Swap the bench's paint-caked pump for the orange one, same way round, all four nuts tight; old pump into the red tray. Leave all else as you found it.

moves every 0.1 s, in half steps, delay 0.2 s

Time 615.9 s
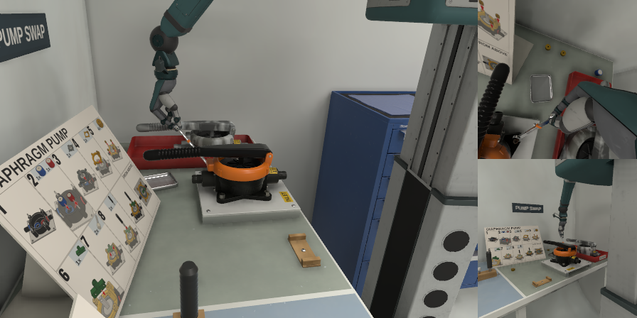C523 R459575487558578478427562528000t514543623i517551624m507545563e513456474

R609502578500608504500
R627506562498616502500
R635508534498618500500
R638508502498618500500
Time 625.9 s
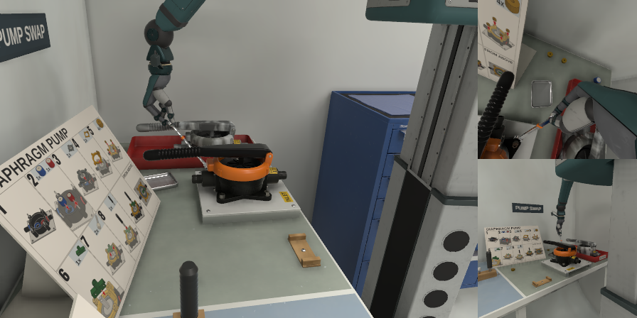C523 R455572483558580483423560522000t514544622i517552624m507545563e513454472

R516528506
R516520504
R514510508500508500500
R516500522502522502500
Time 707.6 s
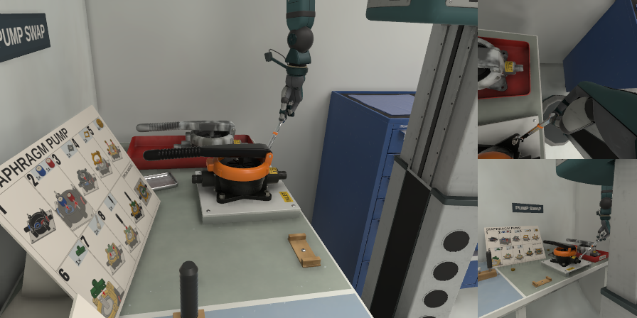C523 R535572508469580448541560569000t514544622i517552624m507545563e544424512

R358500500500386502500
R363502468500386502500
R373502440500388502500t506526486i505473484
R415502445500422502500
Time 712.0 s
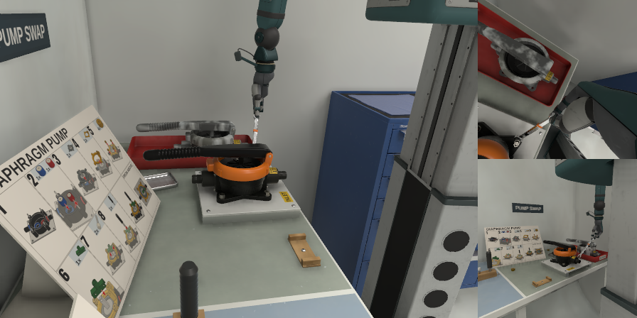C523 R518572513496580440507561579000t515544622i517552624m507545563e537427508

R409502442500416502500
R457502465500458502500
hold
hold
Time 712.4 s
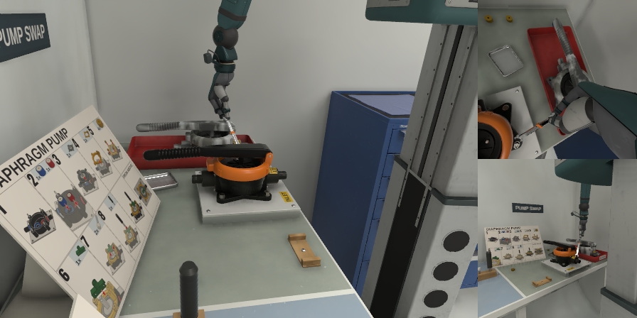C523 R493572504540579454449561561000t515544622i517552624m507545563e525433494

hold
hold
hold
hold
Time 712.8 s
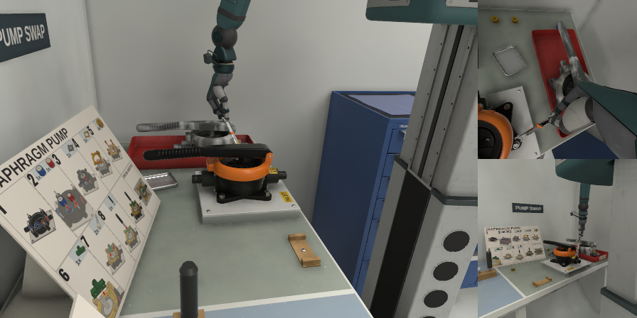C523 R493572504540580455447560560000t515544622i517552624m507545563e524434493

hold
hold
hold
R512502492500498500500
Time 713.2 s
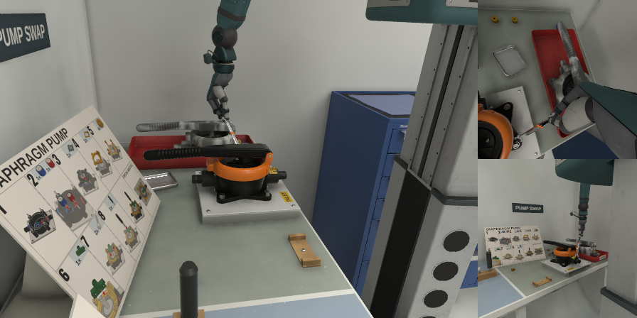C523 R493572504540580455447560560000t515544622i517552624m507545563e524434493

R522504484500494500500
R522510486
R516514492500500500500
R520508500502510502500
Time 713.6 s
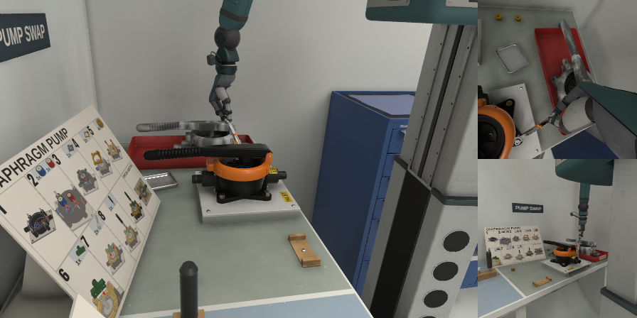C523 R496573503540580455446560559000t515544622i517552624m507545563e524433493

R528498510502522504500
R550494523502542506500
R579496531502562508500
R597500530500578506500
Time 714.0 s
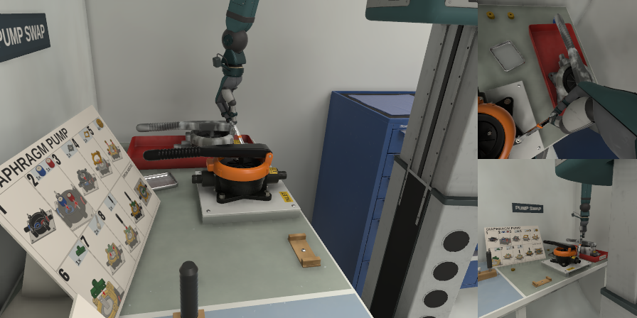C523 R501574503534581453451558565000t515544622i517552624m507545563e525432494

R608504522496590502500
R610506504494594500500
R602504488494590498500
R562500489496554498500
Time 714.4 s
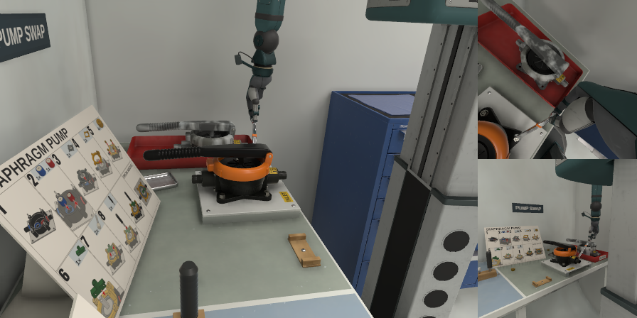C523 R519574508500582443493557582000t515544622i517552624m507545563e534428504

R518496502498516498500
R498486514
R488480524498490498500
R447482533498460496500
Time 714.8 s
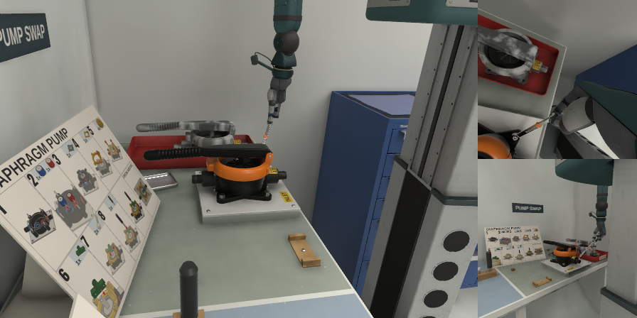C523 R528574507482581444520559579000t515544622i517552624m507545563e539427509

R395492532496428494500
R370498510498410496500
R372502482500408498500
R385502458500408500500
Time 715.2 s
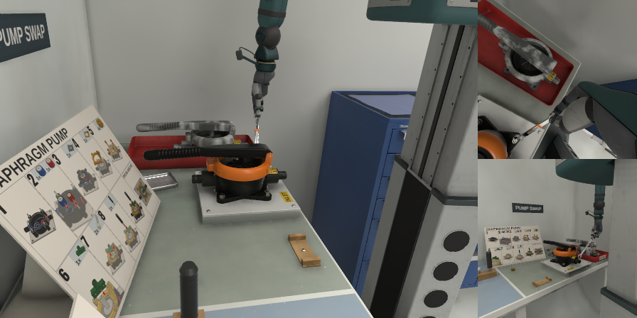C523 R515571513505580440493560580000t515544622i517552624m507545563e537426507

R403500444500414500500
R441500457500444500500
R478502482
hold
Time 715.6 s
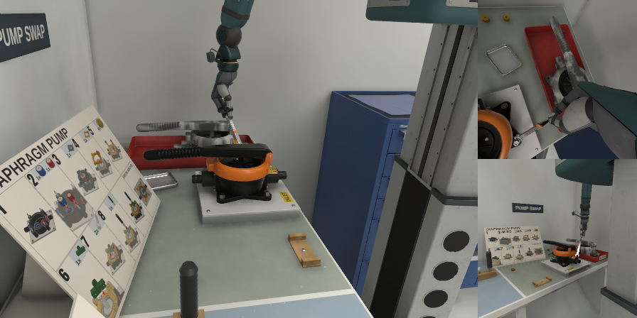C523 R494572504540580454448561561000t515544622i517552624m507545563e525432495

R502498502500500502500
hold
hold
R512506494i505472483
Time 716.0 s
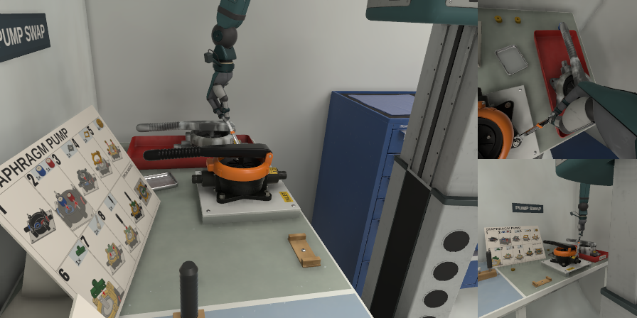C523 R494572504541580456446560559000t515544622i517552624m507545563e524433493

R522512490500498500500
R522516488
R514516490500498500500
R502512490500494498500
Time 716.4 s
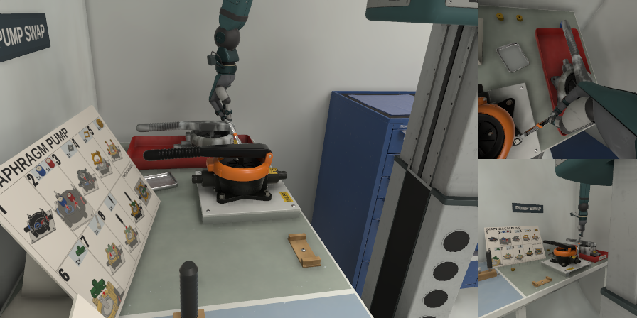C523 R496573502541580456445560558000t515544622i517552624m507545563e524433493

R496508492498490498500
R498504496500496498500
R508500504500506502500
R516496508502514504500
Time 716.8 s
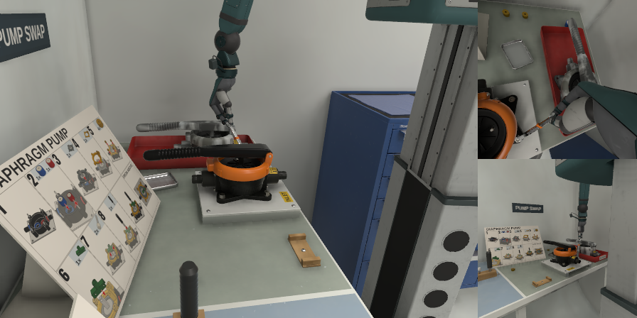C523 R497575501543579458443561556000t515544622i517552624m507545563e523435492

R522496512502520504500
R530496517502528504500
R540496521502534504500
R552496523502544504500
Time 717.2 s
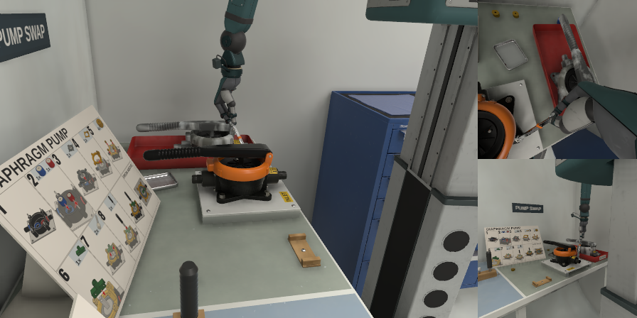C523 R500575502537581454448559562000t515544622i517552624m507545563e524433494

R562498525500550504500
R564502523498554500500
R560502515498550500500
R540502507498532500500
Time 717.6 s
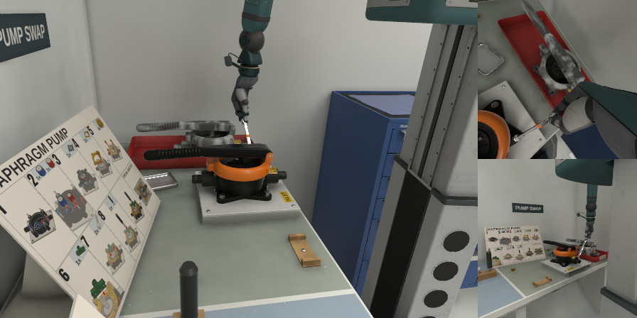C523 R510574507519582446469557576000t515544622i518552624m507545563e530430500

hold
R504500502498502498500
R502500502
hold
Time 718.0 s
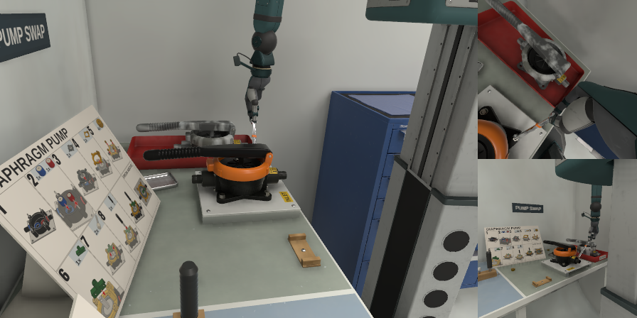C523 R516575508508582443485558580000t515544622i518552624m507545563e533429504

R508500500500502500500
R524498500500516500500
R544500499498534500500
R552502497498544500500
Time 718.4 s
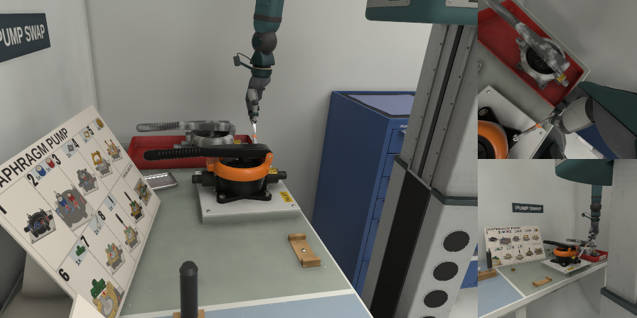C523 R516575508507581442486558580000t515544622i518552624m507545563e533429504

R552502493498544500500
R536500493498528500500
hold
R506500500498502498500
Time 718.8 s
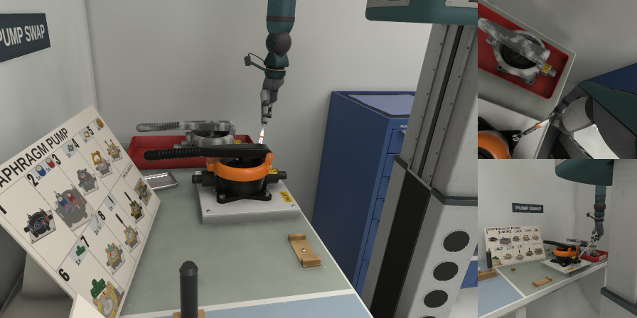C523 R525575507488581443511558580000t515544622i518552624m507545563e537428508

hold
hold
R526498492500518500500
R544500485498536500500
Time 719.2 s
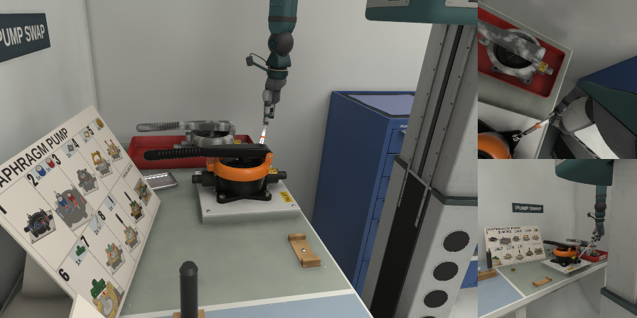C523 R526575507487581443514559580000t515544622i518552624m507545563e538428508

R554500477498546500500
R552500473498546500500
R536500479498530500500
hold
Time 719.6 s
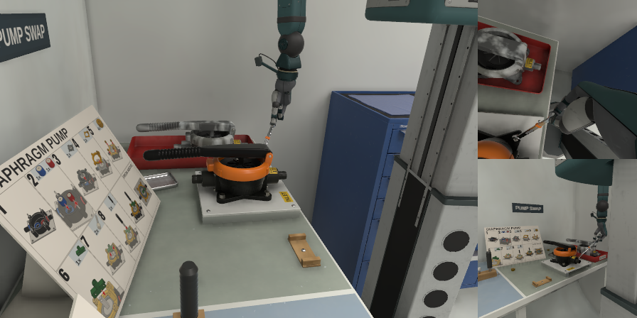C523 R532575504473581448532559574000t515544622i518552624m507545563e539428510

hold
hold
R524500482498518498500
R541500467498538500500
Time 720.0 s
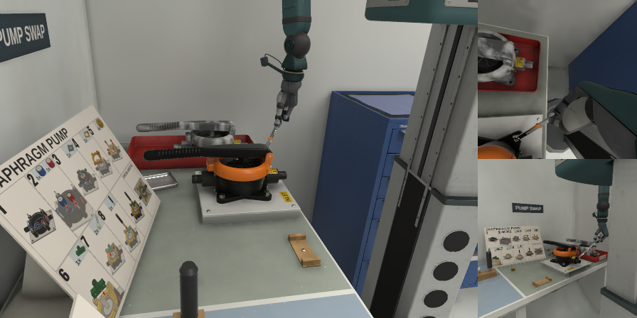C523 R534575503468580450539559570000t515544622i518552624m507545563e540428511

R547502457496548500500
R543502457496544500500
R529502467496528498500
R516500482
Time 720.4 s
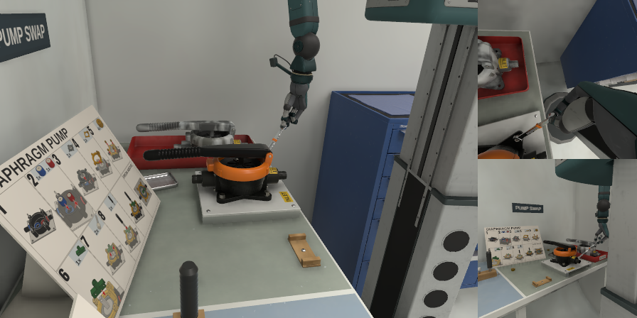C523 R540575498455580460555560558000t515544622i518552624m507545563e540429511

R510500488498502498500
hold
hold
R498500506498480498500
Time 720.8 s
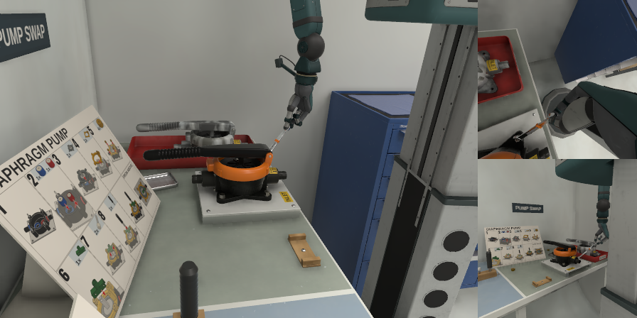C523 R541576497452580464560560552000t515544622i518552624m507545563e539430511

R486498522498464498500
R488494520500472498500
R496490514500488500500t504525487i505472483
R504486510
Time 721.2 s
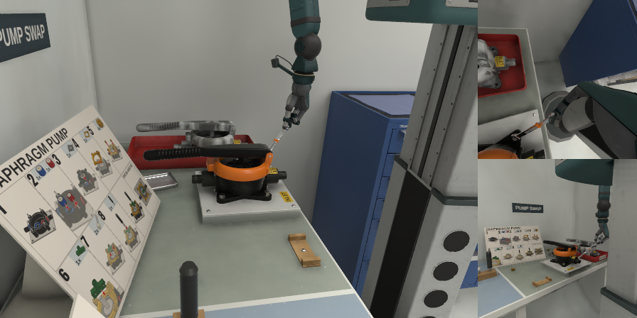C523 R540575499458580457552560561000t515544622i518552624m507545563e540429511

R506480514
R504484510
R502494504
hold
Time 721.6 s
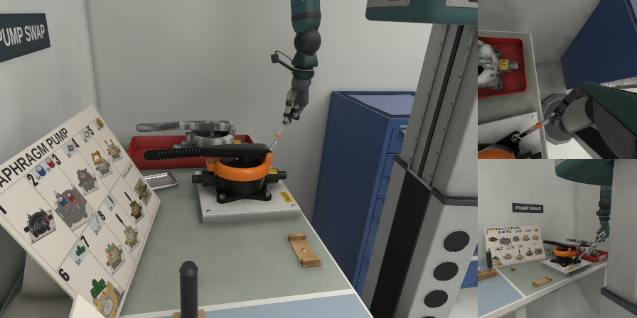C523 R541572501459580456551560562000t515544622i517552624m507545563e543426512

hold
hold
hold
R500498502
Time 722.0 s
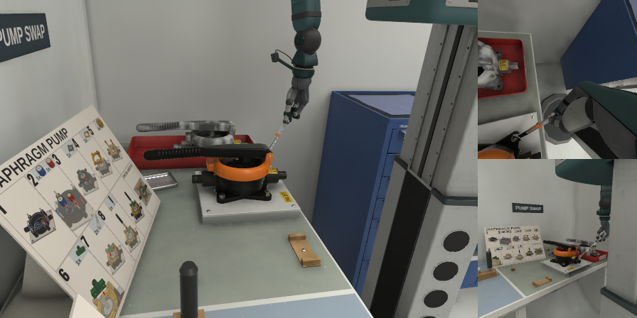C523 R541572502459580456551560562000t515544622i517552624m507545563e543425512

hold
R500500502
hold
hold
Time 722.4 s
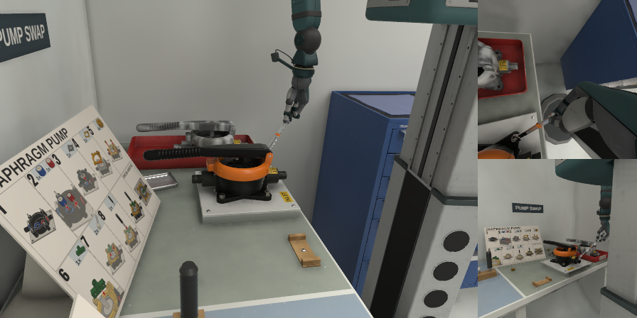C523 R541572502459580456551560562000t515544622i517552624m507545563e543425512

R484480518500482500500
R461456539500460498500
R433432559500436498500
R413418562500420498500
R401408556500412498500
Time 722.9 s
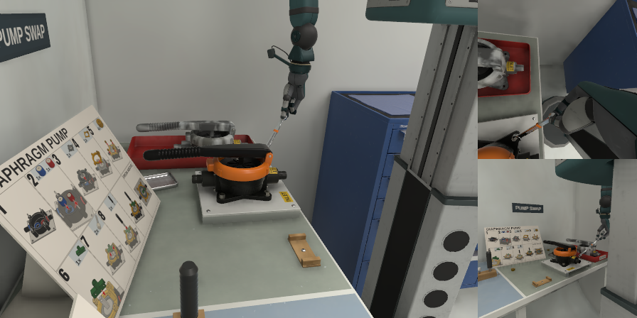C523 R537568506466580451543560568000t515544622i517552624m507545563e545420511

R395410542498410498500
R392422512498406498500
R392438476498402498500
R403458432500402500500
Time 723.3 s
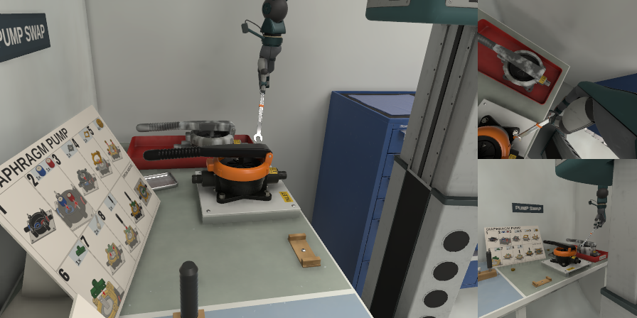C523 R519550516501580440498560580000t515544622i517552624m507545563e544408503

R416476397500404500500
R434492375500408500500
R448500361500410500500
R463502355500414500500
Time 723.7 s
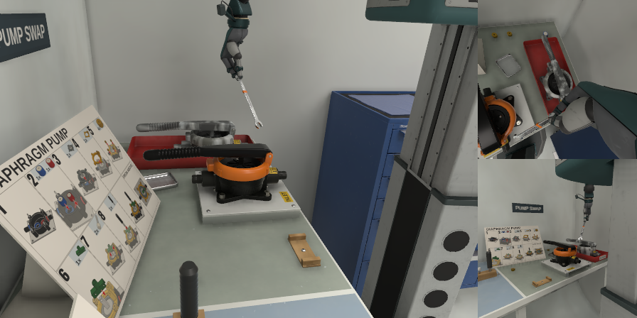C523 R501541505540580455447560560000t515544622i517552624m507545563e536405489

R477502350500416500500
R491502348500418500500
R507504348500418500500
R519502350500420500500
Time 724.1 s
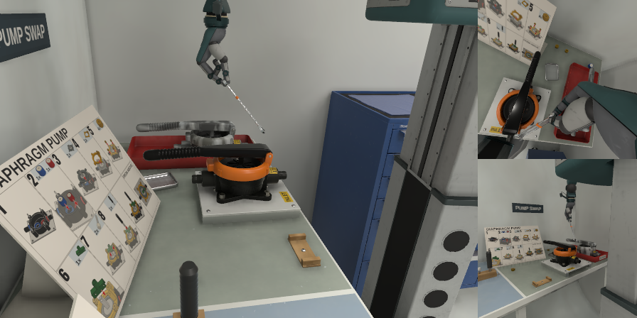C523 R493540481558580483423560522000t515544622i517552624m507545563e528404470

R533502351500420500500
R545504355500420498500
R558506359500418498500
R572506367500418500500
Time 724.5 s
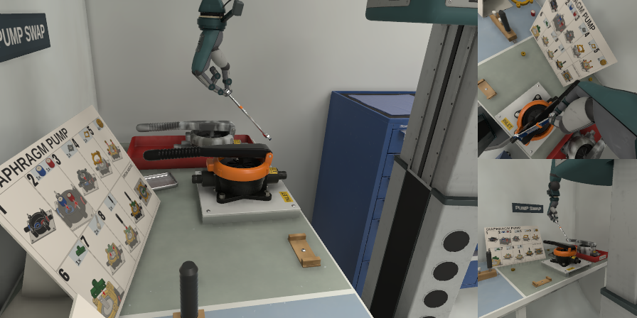C523 R496540448556580522426560470000t515544622i517552624m507545563e526402449

R586512376500414500500
R596534396500410500500
R605562420500408500500
R601590454500412500500
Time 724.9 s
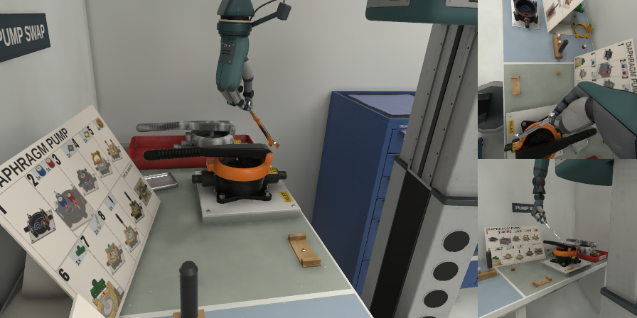C523 R508542421533580550456560433000t515544622i517552624m507545563e532401427

R590606486500420500500t504524488
R570604511500436500500
R552590523500452500500
R526562522500474500500
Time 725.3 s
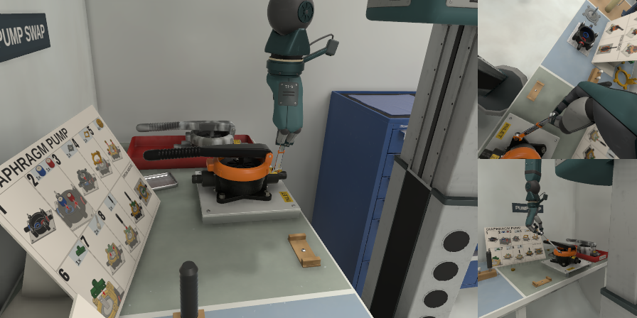C523 R526558410497580560504560420000t515544622i517552624m507545563e533411409

R506536518
R498514510
R500504504
hold
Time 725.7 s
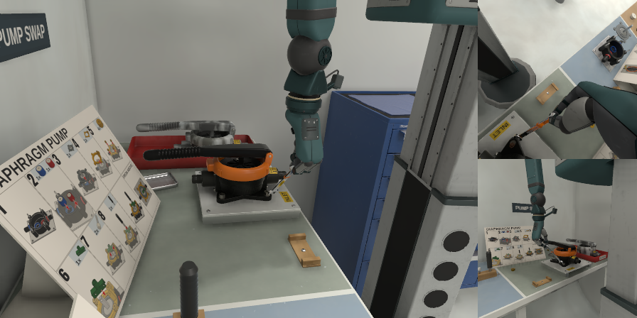C523 R532572414484580558522560424000t515544622i517552624m507545563e530424404

hold
hold
hold
R492506510504496494500
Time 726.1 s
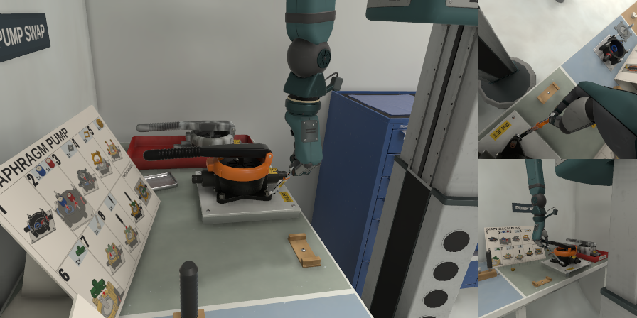C523 R532573414484580558522560423000t515544622i517552624m507545563e529425404

R482512516508494488500
R482518518
R488518514502498496500
R502510510500494500500
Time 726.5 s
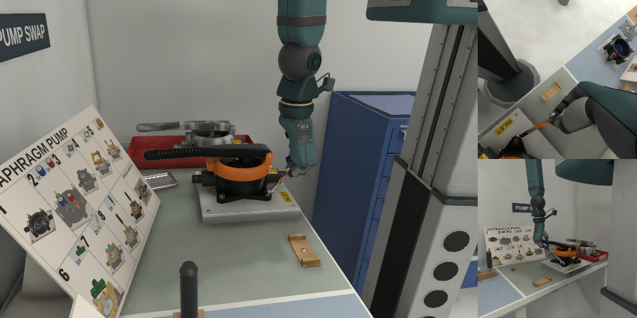C523 R531574416486579560526561426000t515544622i517552624m507545563e527427406

R510504508500490500500t504526486i505473485
R504504506500496500500
R494504504500504500500
R484504502500514500500
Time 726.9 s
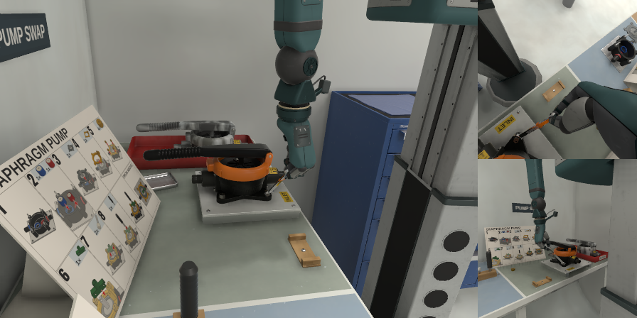C523 R530576418485579560530561427000t515544622i517552624m507545563e526429407

R476506498502522500500
R468506501500528502500
R458506503500534504500
R442508505500542504500
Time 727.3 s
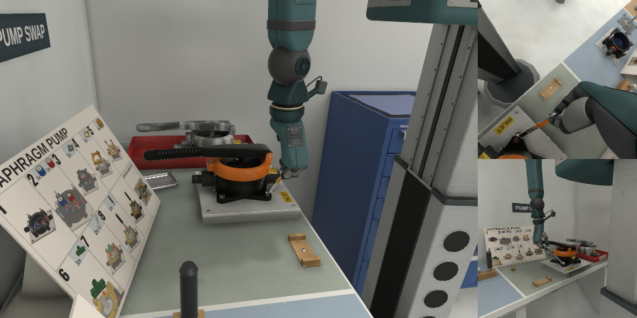C523 R527576417491578562522562425000t515544622i517552624m507545563e525429408

R430508509498548506500
R440510509498534504500
hold
R472514502498502504500
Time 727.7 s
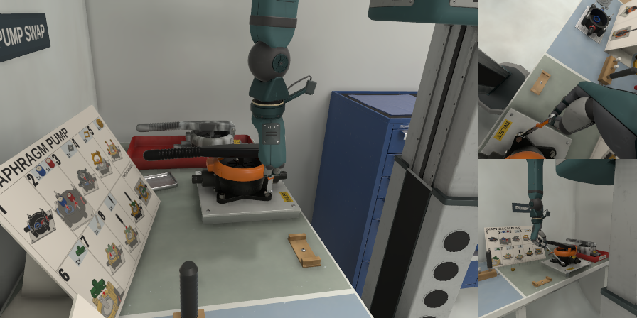C523 R521575418508578562498563422000t515541623i518549623m507545563e522429413

R472516500
R476516500498496504500
R490514498498482502500
R508510500496468502500
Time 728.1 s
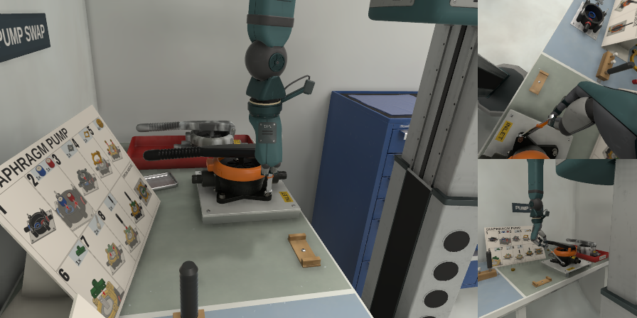C523 R520575418510578562496563422000t515540623i519549623m507545563e522429414

R508508498498474502500
R502504496
R500492490
R500484484
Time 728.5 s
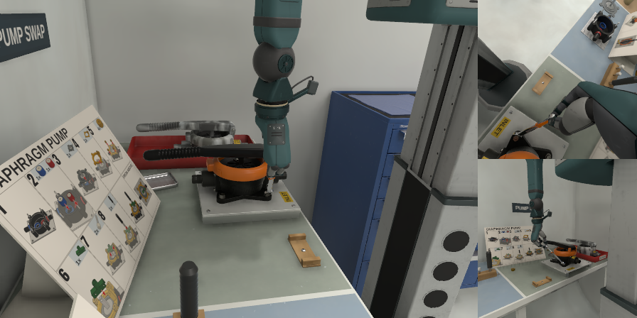C523 R522575417499578562508562422000t515541623i518549624m507545563e523429412

R498484482
R500486480500498502500
hold
hold
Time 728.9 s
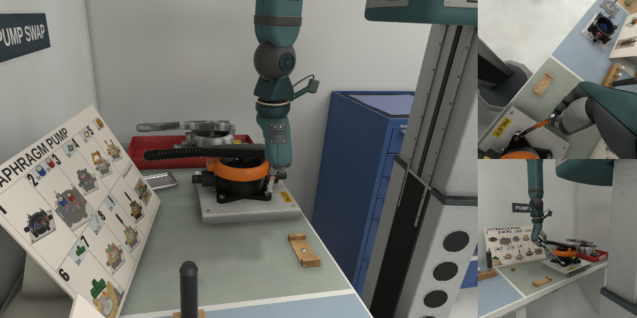C523 R522575418500579562508562422000t514541623i518550624m507545563e524428411

R500500502
hold
R502492494500502500500
R510478478
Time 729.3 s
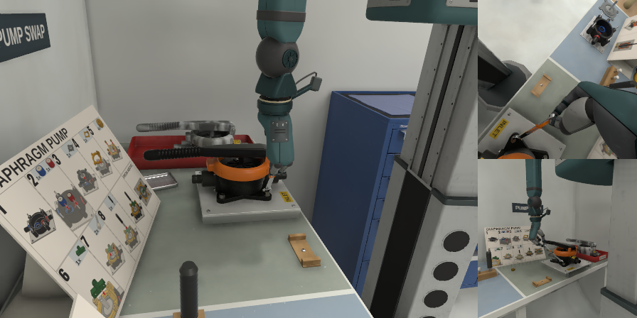C523 R522573415498579562509562422000t514542623i517550624m507545563e525426410

R497470462500504502500
R465472449500510504500
R429480451498514504500
R403490464498516504500
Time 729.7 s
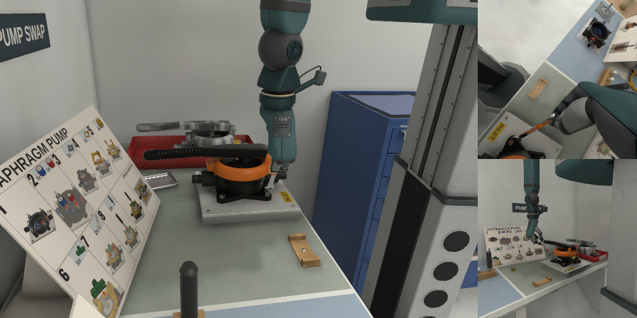C523 R522569410499579562506562421000t514542623i517550624m507545563e528423408

R390498484498518504500
R386502506498518502500
R396508520500516502500
R418520527500512500500
